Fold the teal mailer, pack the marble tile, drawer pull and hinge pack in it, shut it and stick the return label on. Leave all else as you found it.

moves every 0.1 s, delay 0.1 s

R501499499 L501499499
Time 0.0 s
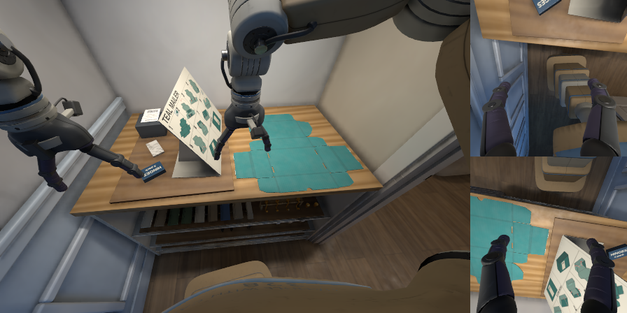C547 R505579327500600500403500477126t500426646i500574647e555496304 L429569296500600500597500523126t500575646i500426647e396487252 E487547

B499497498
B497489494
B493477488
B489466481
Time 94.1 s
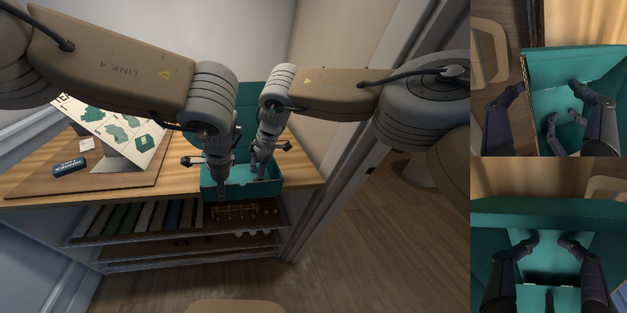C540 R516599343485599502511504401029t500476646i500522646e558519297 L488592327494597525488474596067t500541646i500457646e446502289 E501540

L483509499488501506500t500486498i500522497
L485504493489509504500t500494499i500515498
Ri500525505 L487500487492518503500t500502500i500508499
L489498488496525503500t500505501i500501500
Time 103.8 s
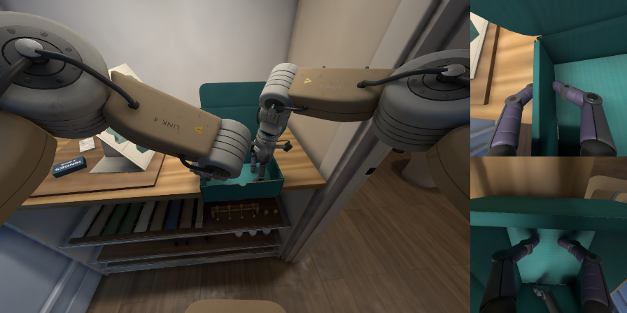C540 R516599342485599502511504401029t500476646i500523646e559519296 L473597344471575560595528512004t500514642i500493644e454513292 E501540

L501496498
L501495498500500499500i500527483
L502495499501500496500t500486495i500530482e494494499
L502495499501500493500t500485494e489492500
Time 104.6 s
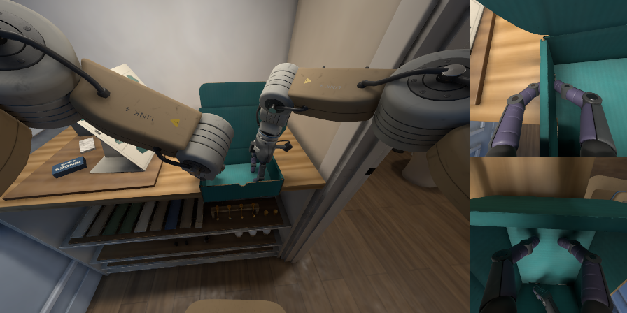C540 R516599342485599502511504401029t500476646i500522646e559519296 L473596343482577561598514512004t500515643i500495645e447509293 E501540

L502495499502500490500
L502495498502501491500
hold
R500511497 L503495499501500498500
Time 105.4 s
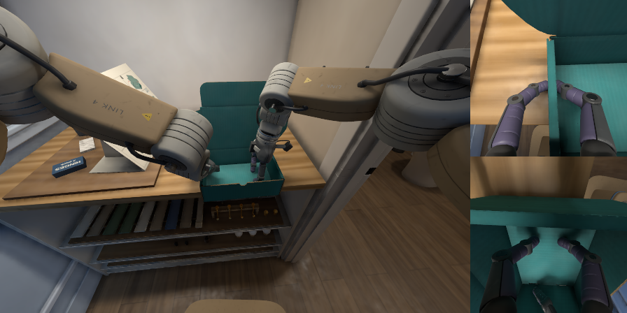C540 R516599342485599502511504401029t500476646i500523646e559519296 L473596343491577564599501513003t500515644i500495645e438508294 E501540

L506500496509499502500t500492497i500518491
L506501496509499502500t500495498i500516492
Ri500523505 L506504497507499501500t500496498i500515492
L505506497504500500500t500498499i500514493
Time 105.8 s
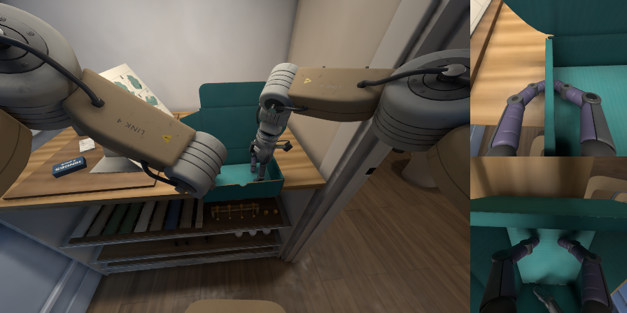C540 R516599342486599502511504401030t500476646i500523646e559519296 L473597343487568572599503515005t500514644i500493646e446510294 E501540

L505508497502500500500t500499499i500514493
L505510497502501500500i500513494
hold
L504509498t500499500i500513494
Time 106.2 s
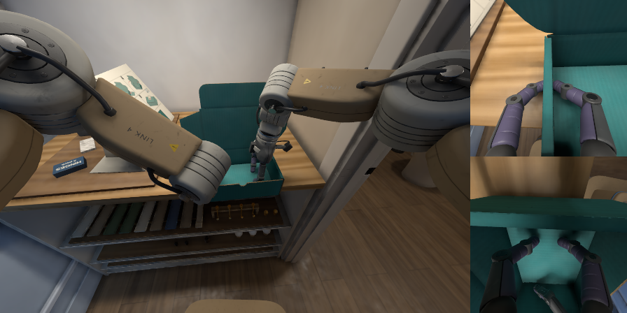C540 R516599343485599502511504401029t500476646i500522646e559520297 L473598343487566574599503515006t500514643i500492646e448512294 E501540

hold
hold
R501499499500500500500 L501499500500500500500i500513494
hold
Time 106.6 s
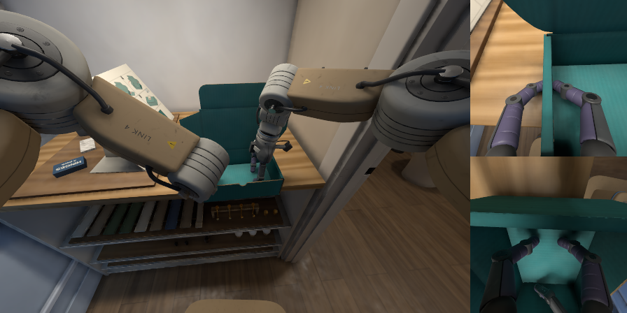C540 R516599343485599502511503401030t500476646i500523646e559520297 L473598343488568572599502514006t500514643i500491646e447512294 E501540

Lt500498500i500513495
Ri500514502 Lt500496499i500511496
Ri500512502
Ri500509502
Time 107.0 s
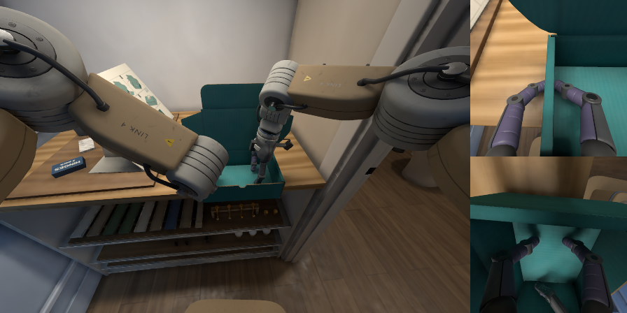C540 R517598342486599502510503401039t500476646i500532649e558519296 L473598342488568572599502514005t500515644i500494646e447511293 E501540

Ri500507501
R500499498500500500500i500505501 L500499499500500500500
Ri500504500
R500499499i500501500 Lt500494498
Ri500497499
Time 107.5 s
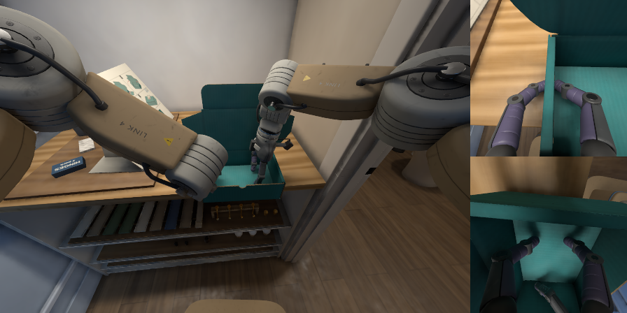C540 R517598342486599501510503401041t500476646i500534650e558519295 L474598342488569572599502514005t500516644i500494646e446511293 E501540

Rt500498500i500498499
Rt500492500i500502498 Lt500496499i500507498
Ri500500498 Lt500499500i500504499
Ri500499498
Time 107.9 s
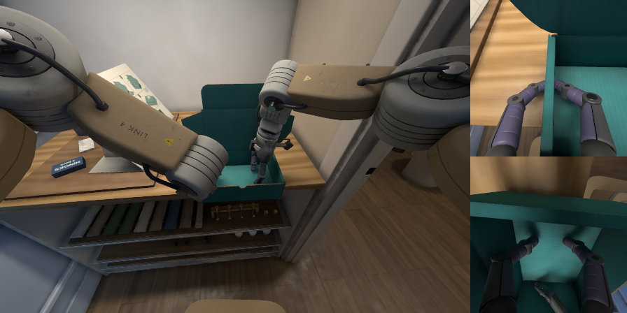C540 R516598342486599501511503401042t500474646i500532649e558519295 L474598342488568572599502514005t500516644i500494646e446511293 E501540

Li500503499
R500494497501499500500 Lt500499500
R499487496502499500500
R499473495 L500501499
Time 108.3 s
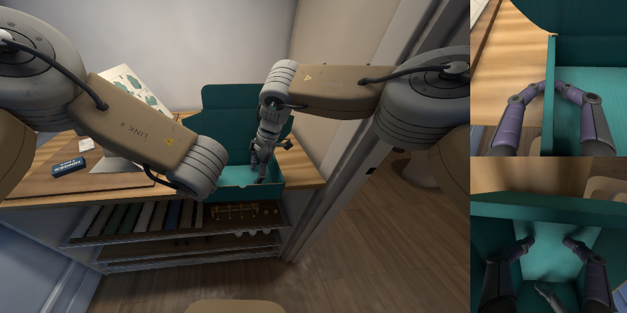C540 R516597342485599502511504401046t500468646i500531647e559518295 L473598342488568572599502514006t500517645i500494647e446511293 E501540

R500457494 L502504499t500498499
R505450488502499498500 L502504500499501499500
R514453480504498495500e514462481 L501503501497501498500
R524462473507497492500e525459477 L500501501497501498500
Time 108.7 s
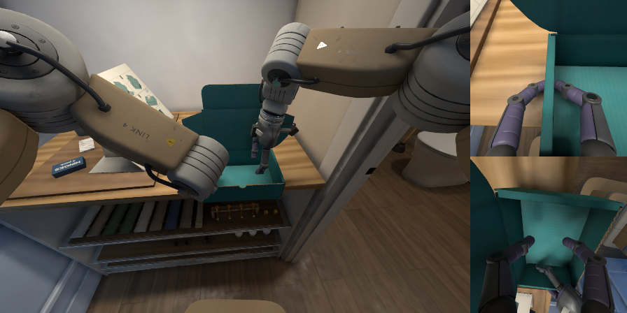C540 R517581340486599505512506401046t500468646i500531647e559508292 L474598343488569571599502514007t500516645i500493647e446511294 E501540

R532470467509496490500e531462474 L501498502497501498500
R535474464511496488500e529465470 L494498507497500499500t500497499i500505498
R535474463511496488500e525466467 L484498516499498499500t500496499i500507498
R531477466510496489500e519473470 L475498522500496500500t500498500i500504499
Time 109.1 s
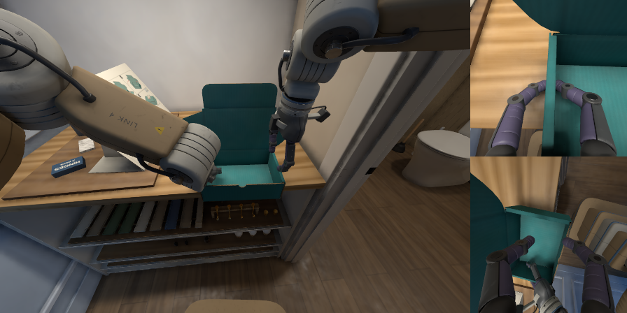C540 R529567327499598518519518403046t500468646i500531647e572491280 L473598344491573567599501513006t500516645i500494647e441511294 E501540

R525482472508496490500 L470499525500495500500
R517488482505497493500 L469499527500494500500t500499500
R507494492 L469499527501494500500
L471499526501494500500t500499500i500503499
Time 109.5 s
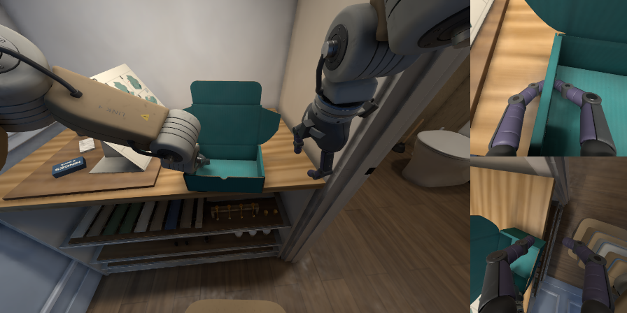C540 R541560317511594531527527408046t500468646i500531647e580482269 L461598355486574566598501521007t500517645i500494647e432512296 E501540

L470499526500494500500t500501500e480515505
L471499524500495500500i500502499
L473499522501495500500
L482498515501496500500
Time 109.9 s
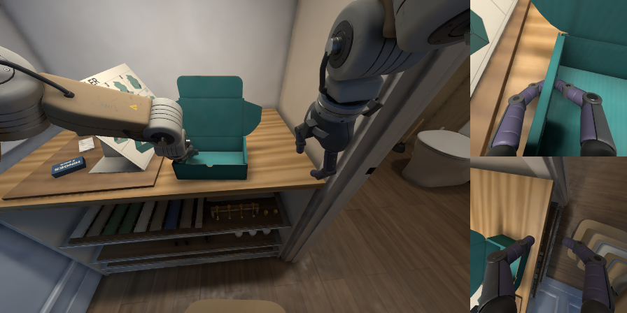C540 R541559316511595531527527407046t500468646i500531647e580482268 L449598366480574565596501529008t500518645i500494647e424517297 E501540

L492498506e496507502
hold
Lt500499500
L501499499i500503499
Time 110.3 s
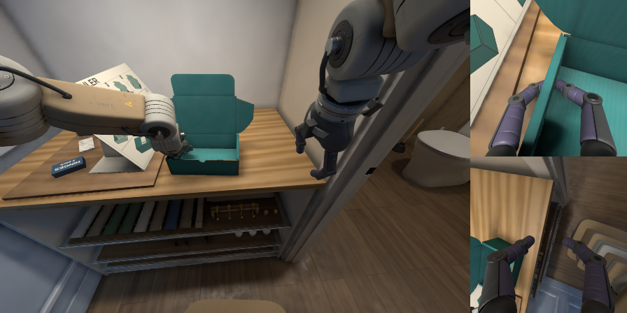C540 R541559316511595530527527407046t500468646i500531647e580482268 L444598371478573564595500532008t500518645i500494647e422519298 E501540

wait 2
R501499498 Li500502499
hold
Lt500500501
hold
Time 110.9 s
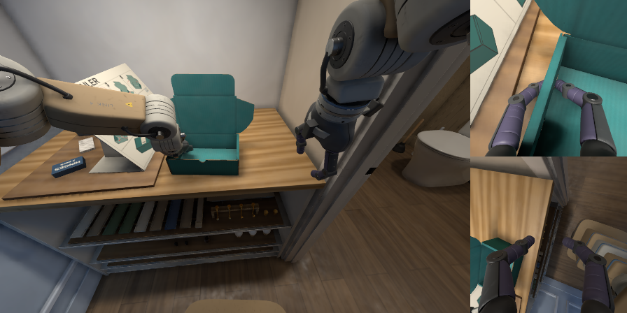C540 R541559316511595530527527407046t500468646i500531647e580482268 L444598371478573565595500532009t500518646i500493647e422519298 E501540

Li500502499
L500498499500501500500
L501498499500506500500i500501500
L501498500500511500500t500501500i500499500
L500497500500513500500t500504500i500496500
L500496500499514499500t500506500i500493500e476502496
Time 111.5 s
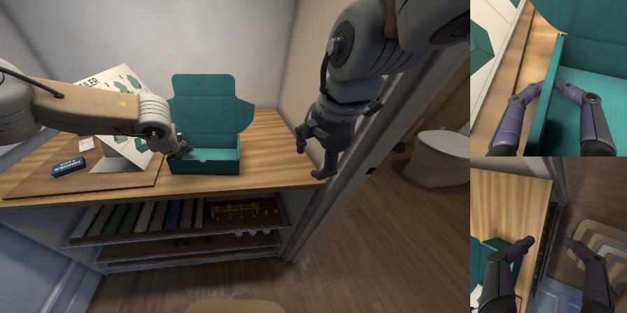C540 R541559316511595530527527407046t500468646i500531647e580482268 L444598371483573566597501524009t500519646i500493648e419518297 E501540

L501491500498516499500t500517499i500477499e472502494
L501484500496516500500t500526499i500468499e475498492
L501472499494511500500t500520499e488489492
L501462496492504499500t500507500e500481492
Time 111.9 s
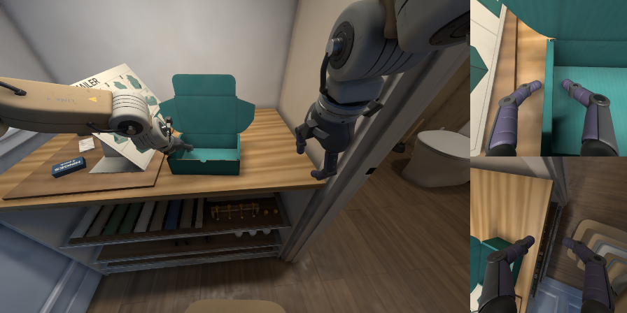C540 R541559316511595530527527407046t500468646i500531647e580482268 L445595371498575566600501503045t500536646i500474647e408517294 E501540

L502454489490498498500e508473490
L504453478490495498500
L509469461493494501500i500499500
L514487447497495504500e507479489
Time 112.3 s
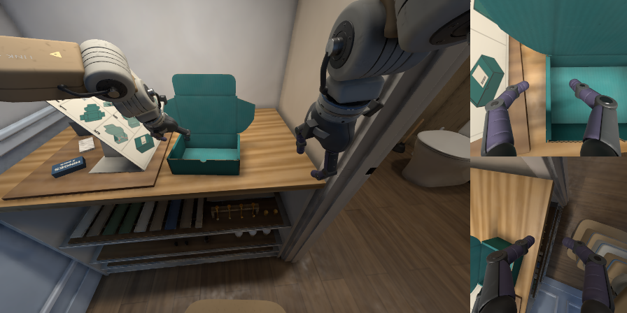C540 R541559316511595530527527407046t500468646i500531647e580482268 L446578367500583556600498502068t500543646i500459646e409507289 E501540

L516499441500496505500e511480490
L517502439500496506500e519479490
L517503440500496506500e531473486
L516504443500496506500e537472484
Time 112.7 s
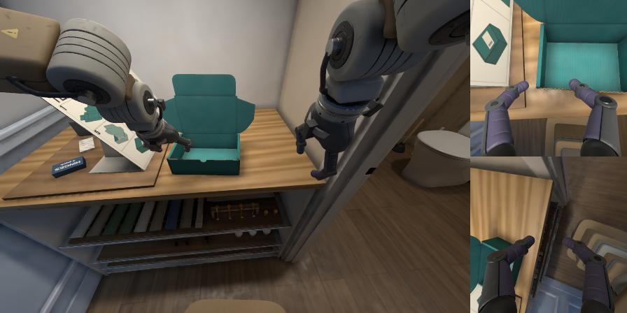C540 R541559316511595530527527407046t500468646i500531647e580482269 L452575343492584554600504508068t500543646i500458646e413497284 E501540

L513503451500496505500e536476483
L509503463499497503500e529484486
L504502480499498502500
L501500493
